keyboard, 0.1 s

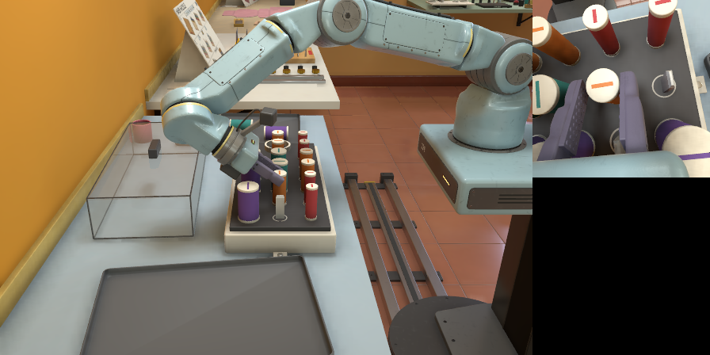R 17 404 848, 80 60 -2, -1 -3 -100, 30. Base. Camera 514, 0 43 90, 100 0 0

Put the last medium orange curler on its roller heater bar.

> r5 z10
